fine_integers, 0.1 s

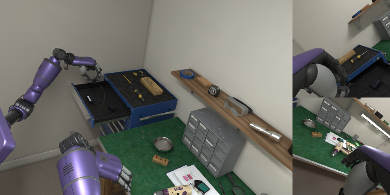R 656 94 259, 0 0 -100, 100 0 0, 168, tips 26 -19 216, 37 182 218, 7 183 219, -22 184 213, -49 181 180. L 655 1067 313, 38 7 -92, -90 -20 -39, 26, tips 26 -55 218, 42 -106 219, 11 -108 220, -18 -75 98, -39 -73 89. Camera 525 -687 1290, 27 80 -53, 96 -23 14
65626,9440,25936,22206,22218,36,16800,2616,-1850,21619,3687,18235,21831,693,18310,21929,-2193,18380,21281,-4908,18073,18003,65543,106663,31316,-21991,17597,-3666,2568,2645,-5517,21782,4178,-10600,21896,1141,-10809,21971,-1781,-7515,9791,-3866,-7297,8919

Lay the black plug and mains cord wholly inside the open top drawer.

65620,9420,25936,22207,22211,2,16800,2613,-1849,21619,3689,18233,21832,691,18309,21930,-2195,18379,21282,-4909,18071,18004,65149,111916,29412,-22018,17312,-3442,1069,2741,-7837,21085,4000,-9569,21553,1028,-9608,21536,-1746,-7514,9798,-3749,-7231,8914
